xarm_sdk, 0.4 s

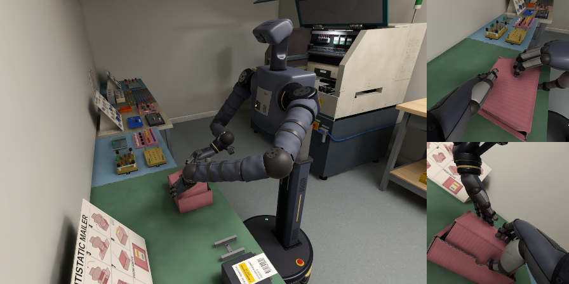R 473 13 968, 39 3 -92, 92 3 39, 52, tips 15 14 125, 21 80 125, 4 82 126, -12 80 121, -27 81 109. L 515 101 945, -47 -26 -84, -71 67 20, 28, tips 55 -104 74, 28 -141 100, 5 -153 102, -18 -145 97, -40 -123 85. Base. Camera 690 948 1613, -28 -85 -45, -94 34 -5
right.set_servo_cartesian([472.5, 12.7, 968.4, 157.0, -0.9, 92.0])
right.set_gripper_position(463)
right.move_thumb(15.2, 13.9, 124.6)
right.move_index(20.7, 80.2, 125.2)
right.move_middle(4.1, 82.1, 125.6)
right.move_ring(-12.3, 80.1, 121.3)
right.move_little(-27.2, 81.5, 109.1)
left.set_servo_cartesian([515.3, 101.2, 944.8, 166.9, -30.0, -126.5])
left.set_gripper_position(249)
left.move_thumb(55.2, -103.8, 74.4)
left.move_index(27.5, -140.9, 100.2)
left.move_middle(5.1, -153.0, 102.5)
left.move_ring(-17.5, -144.9, 97.3)
left.move_little(-40.3, -123.0, 85.4)
base.move(0.0, 0.0, 0.0)

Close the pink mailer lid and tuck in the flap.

right.set_servo_cartesian([459.9, 12.2, 951.8, 168.1, -0.8, 91.9])
right.set_gripper_position(409)
right.move_thumb(15.4, 16.6, 124.6)
right.move_index(21.7, 79.2, 125.2)
right.move_middle(4.1, 76.6, 124.6)
right.move_ring(-12.4, 79.9, 121.3)
left.set_servo_cartesian([511.3, 119.1, 966.5, 166.3, -29.5, -123.4])
left.set_gripper_position(266)
left.move_thumb(55.5, -104.3, 74.2)
left.move_index(27.2, -144.5, 95.6)
left.move_middle(5.1, -153.2, 102.3)
left.move_ring(-17.4, -144.9, 97.2)
left.move_little(-40.5, -122.3, 85.3)
